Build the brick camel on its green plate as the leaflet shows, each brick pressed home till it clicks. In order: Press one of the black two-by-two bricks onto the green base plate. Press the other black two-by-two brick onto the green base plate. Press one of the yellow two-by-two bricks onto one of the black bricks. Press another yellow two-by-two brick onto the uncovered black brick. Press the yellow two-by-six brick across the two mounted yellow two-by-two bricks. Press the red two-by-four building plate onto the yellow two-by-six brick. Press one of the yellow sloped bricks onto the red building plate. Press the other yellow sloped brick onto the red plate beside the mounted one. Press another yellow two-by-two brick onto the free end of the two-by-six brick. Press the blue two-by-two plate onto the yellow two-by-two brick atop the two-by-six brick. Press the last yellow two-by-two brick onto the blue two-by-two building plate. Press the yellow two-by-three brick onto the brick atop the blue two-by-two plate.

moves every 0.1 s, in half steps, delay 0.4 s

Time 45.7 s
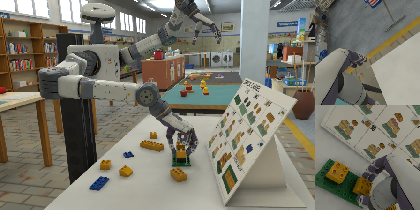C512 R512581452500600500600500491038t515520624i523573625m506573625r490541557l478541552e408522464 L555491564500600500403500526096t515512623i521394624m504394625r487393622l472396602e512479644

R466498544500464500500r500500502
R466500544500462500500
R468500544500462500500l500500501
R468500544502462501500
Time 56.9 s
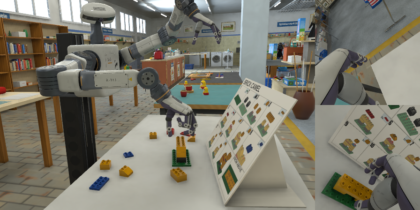C512 R513569460500600500600500494053t515505625i521591627m505556610r490540566l478539560e407520464 L555491564500600500403500526096t515512623i521394624m504394625r487393622l472396602e512479644

R499500502t499510501i499495501
R503502511500496500500t499516501i499489502
R506506527500490500500t500515497i500486501
R513510551500478500500t500512492i500487495
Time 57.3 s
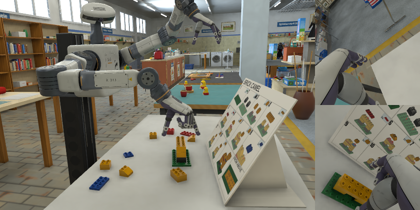C512 R513569460500600500600500494072t516488623i516606624m506543577r490540566l478539560e407520464 L555491564500600500403500526096t515512623i521394624m504394625r487393622l472396602e512479644

R516514571500470500500t501513484i500489490
R521516587500464500500t501510486i501489483
R522518592502464501500t500504491i501490487e535508503
R521518596502462501500t500503497i501497493e540510505
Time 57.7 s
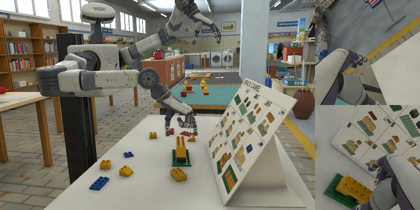C512 R513569463500600500600500497051t515503624i515594626m506544575r490540566l478539560e407520464 L555491564500600500403500526096t515512623i521394624m504394625r487393622l472396602e512479644

R521518594500460500500i500502500
R521518594500460500500t500506499i500496499m500500499l501500499
R521518594500462500500t500502500i500497500l501500500
R521518594502462501500t501505499i501495498l500500499
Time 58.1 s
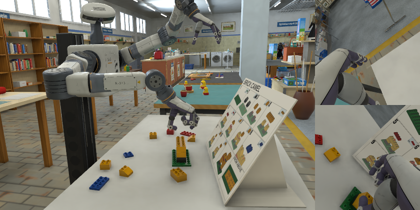C512 R517573479500600500598500520030t516516607i516577609m506544575r490540566l478539560e413522465 L555491564500600500403500526096t515512623i521394624m504394625r487393622l472396602e512479644

R520518593502462501500t500499500i500501500l500500501
R521518589500464500500i500501500m500500501
R519516582500466500500r500500501
R515512562500474500500e540512518
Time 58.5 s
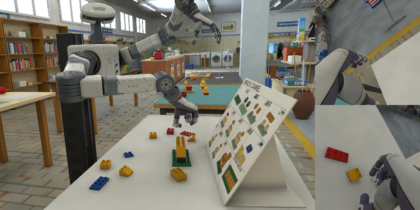C512 R522576498500600499589501546024t516520606i516574607m506544574r490540566l479539559e422526467 L555491564500600500403500526096t515512623i521394624m504394625r487393622l472396602e512478644

R508508540500484500500e526504511
R504504518501492498500e511500504
Rl500500499
hold
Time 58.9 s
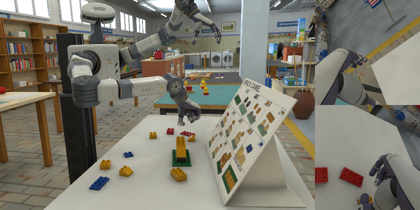C512 R526580516500600499574501567025t516520606i516575607m506544574r490540566l479539560e434531471 L555491564500600500403500526096t515512623i521394624m504394625r487393622l472396602e512478644

hold
R500510500
R497524501
R497542501
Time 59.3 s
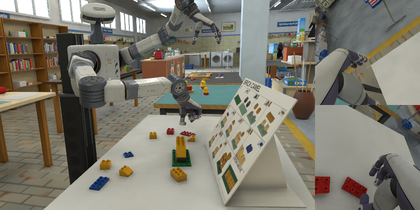C512 R527581522500600500568500573025t516519606i516575607m506544575r490540566l478539560e437532472 L555491564500600500403500526096t515512623i521394624m504394625r487393622l472396602e512479644

R498554499502500501500
R500552500
R500542500t501504500i501495500
R500526500
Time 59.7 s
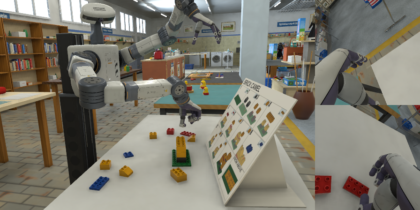C512 R527584522500600500568500573025t516519606i516575607m506544575r490540566l478539559e437533472 L555491564500600500403500526096t515512623i521394624m504394625r487393622l472396602e512479644

R500514500i500495500
R500504500i500496501
Rt500501500i500496501
Rt500503500i500495500
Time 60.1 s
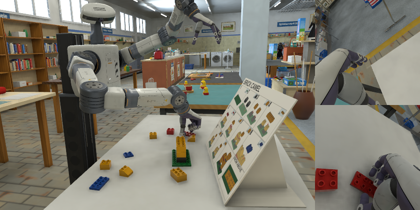C512 R527593522500600501568500573022t516521606i517572607m506544575r490540566l478539559e437537474 L555491564500600500403500526096t515512623i521394624m504394625r487393622l472396602e512479644

Rt499500500i500499500
Rt500504499i500497499m500500498r500500499
Rt501508497i501493497m500500497r500500497l501500497
Rt501511497i502490496m500500497
Rm500500497r500500497
Rt501511497i502488496m500500497r500500497l501500498
Rm500500497r500500497l501501498
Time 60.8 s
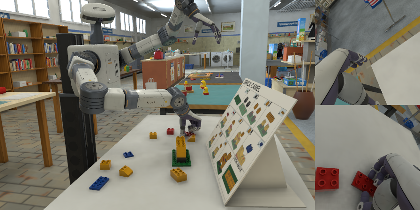C512 R527594522500600501568499573017t517524606i517567607m506544574r490540566l478539559e437538474 L555491564500600500403500526096t515512623i521394624m504394625r487393622l472396602e512479644

Rm500500497r500500497l500500498
Rt501511496m500500497r500500497l500500498
hold
Rm500500497r500501498l500501498
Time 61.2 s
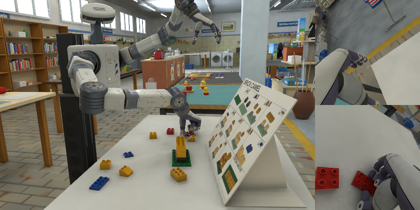C512 R527594522500600501568499573016t517525606i518567607m506544570r490540562l479539556e437537474 L555491564500600500403500526096t515512623i521394624m504394625r487393622l472396602e512479644

R501502498
R499492497
R499478496500502500500m500501498r500501498l500501499
R497458484500508500500
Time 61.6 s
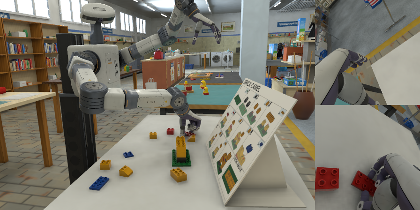C512 R527594522500600501568499573016t517525607i517567608m506544566r490540559l479540553e437537474 L555491564500600500403500526096t515512623i521394624m504394625r487393622l472396602e512479644

R494446468500514500500
R486446447500522500500r499502499
R484454429500530500500
R479462417500536500500e447464476
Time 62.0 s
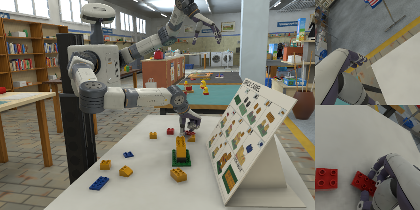C512 R527591522500600501569500573016t517525607i517567608m506545563r490541557l478541552e436537473 L555491564500600500403500526096t515512623i521394624m504394625r487393622l472396602e512479644

R479470413500538500500
R479472411500540500500
R479472411499540502500
R479476411499538502500
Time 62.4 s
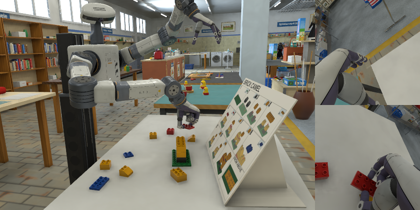C512 R524581510500600500580500559016t517525607i517567608m506545563r490543556l478542551e430531469 L555491564500600500403500526096t515512623i521394624m504394625r487393622l472396602e512479644

R479478411500538500500
R479484411500540500500
R479488411500540500500
R481494418500536500500
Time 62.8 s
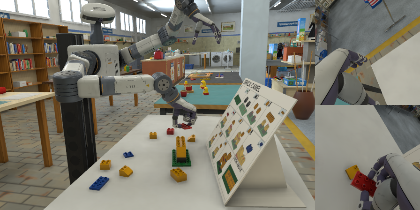C512 R520575492500600500594500535016t517525607i517567608m506545563r490543556l478542551e419525466 L555491564500600500403500526096t515512623i521394624m504394625r487393622l472396602e512479644

R482498427500532500500
R487504449498522499500
R494510468498514499500
R496514486
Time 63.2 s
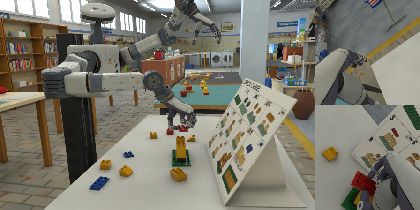C512 R515572473500600501600500508016t517525607i517567608m506545563r490543556l478542551e410522464 L555491564500600500403500526096t515512623i521394624m504394625r487393622l472396602e512479644

R499516496
R500512500
R500508500
hold
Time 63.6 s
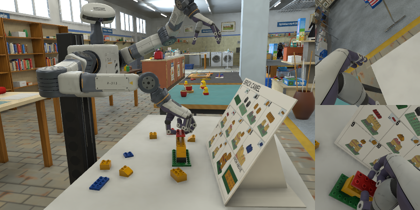C512 R513573464500600500600500493016t517525607i517567608m506545563r490543556l478542551e407521464 L555491564500600500403500526096t515512623i521394624m504394625r487393622l472396602e512479644

hold
hold
R500504500504498501500
R501506498506498500500
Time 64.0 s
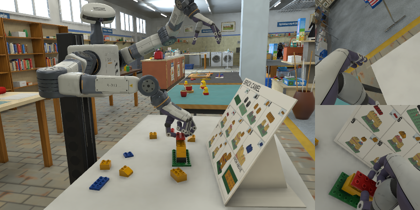C512 R513575464500600500600500493016t517525607i517567608m506545563r490543556l478542551e406521464 L555491564500600500403500526096t515512623i521394624m504394625r487393622l472396602e512479644

R501508498506498500500
R501508498
R501504503
R503502505500496500500
R501500504500500500500
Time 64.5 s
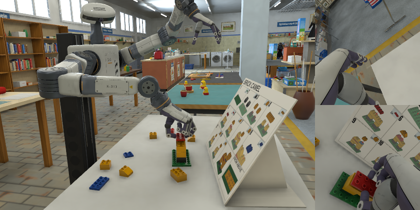C512 R513576463500600503600500494016t517525607i517567608m506545563r490543556l478542551e407521464 L555491564500600500403500526096t515512623i521394624m504394625r487393622l472396602e512479644

R497500501500504500500
R498500499500502500500
R499502497500496500500
R501504498
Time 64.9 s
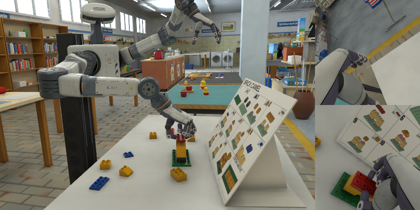C512 R513577464500600504600500496016t517525607i517567608m506545563r490543556l478542551e407522464 L555491564500600500403500526096t515512623i521394624m504394625r487393622l472396602e512479644

R500506500500500500500
R502508501
R500510500500502500500
hold
